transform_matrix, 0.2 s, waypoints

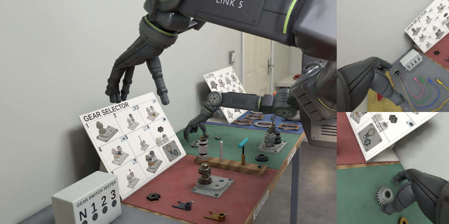R 640 -313 34, 0 0 -100, 87 50 0, 62, tips 13 2 105, 20 76 105, 5 77 105, -8 34 55, -18 33 50. L 348 450 396, 0 0 -100, -100 0 0, 81, tips 13 10 103, 18 -89 104, 3 -90 105, -11 -90 102, -24 -88 86. Base. Camera -10 921 514, 52 -82 -24, -85 -53 -6
right matrix: -0.501 0.866 0.002 0.640 0.866 0.501 0.000 -0.313 -0.001 0.001 -1.000 0.034; gripper: 0.062; thumb: 0.013 0.002 0.105; index: 0.020 0.076 0.105; middle: 0.005 0.077 0.105; ring: -0.008 0.034 0.055; little: -0.018 0.033 0.050
left matrix: -0.001 -1.000 -0.002 0.348 -1.000 0.001 -0.002 0.450 0.002 0.002 -1.000 0.396; gripper: 0.081; thumb: 0.013 0.010 0.103; index: 0.018 -0.089 0.104; middle: 0.003 -0.090 0.105; ring: -0.011 -0.090 0.102; little: -0.024 -0.088 0.086
base: 0.000 0.000 0.000

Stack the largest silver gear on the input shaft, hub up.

right matrix: -0.501 0.865 0.002 0.640 0.865 0.501 -0.001 -0.313 -0.002 0.002 -1.000 0.024; gripper: 0.057; thumb: 0.013 0.005 0.105; index: 0.020 0.074 0.105; middle: 0.005 0.074 0.105
left matrix: -0.001 -1.000 -0.001 0.348 -1.000 0.001 -0.003 0.450 0.003 0.001 -1.000 0.396
